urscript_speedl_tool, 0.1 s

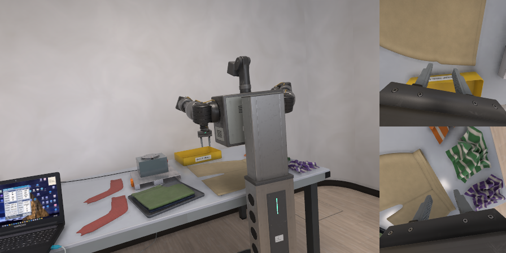R 483 326 1652, 0 100 0, 100 0 2, 53. L 91 373 1753, 0 100 0, -100 0 -2, 48. Base. Camera 545, -1 12 99, 99 11 0

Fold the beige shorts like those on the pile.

speedl(in_tool([0.069, -0.056, 0.045, -0.01, -0.01, 0.65]), a=5) # right
rq_move(162) # right
speedl(in_tool([0.007, 0.068, 0.018, 0.00, 0.00, 0.65]), a=5) # left
rq_move(162) # left
set_base([0.000, 0.000, 0.00])
